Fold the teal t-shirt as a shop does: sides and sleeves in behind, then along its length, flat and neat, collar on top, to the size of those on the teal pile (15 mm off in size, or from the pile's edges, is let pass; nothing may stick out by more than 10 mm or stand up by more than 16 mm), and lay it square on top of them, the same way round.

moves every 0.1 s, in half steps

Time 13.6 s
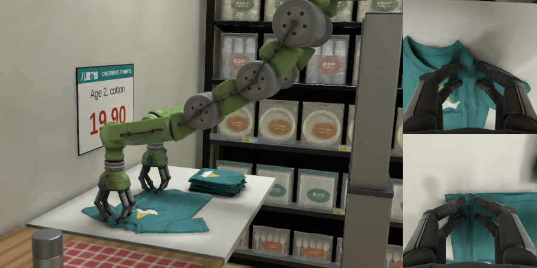C511 R457631662500600501595500468017t518483646i518516646m482517646r482483646e528540647 L434631591500600500405500531021t518519645i518483644m482482645r482517644e502542563

Rt500494501i500507501m500506501 Lt500480492i500527487m500528487r500473487
Rt500495500i500506501m500505501r500495501 Lt500492498i500511497m500513496r500487496
Rm500505501r500496501 Lt500497500i500504500m500507499r500493499
Ri500504501 Lt500500502i500501502m500503501r500497501
Rt500501500i500499500m500500501r500501500 Li500500501m500502500
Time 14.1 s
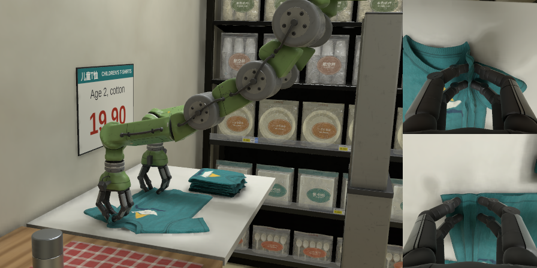C511 R457631662500600501595500468031t518476646i518523647m482523647r482477647e528540647 L434631591500600500405500531001t518511644i518494642m482491643r482508643e502543563

Rt500507498i500490497m500490497r500510497 Lt500502501i500497502m500499501r500501501
Rt500515495i500478492m500478492r500522492 Lt500506502i500491503m500493502r500507502
Rt500522491i500469486m500469485r500531486 Lt500509502i500487504m500489503r500511503
Rt500514495i500480492m500480492r500520492 Lt500509502i500487503m500489503r500512503
Rt500505500i500493499m500492498r500509498 Lt500508501i500489502m500491502r500510502
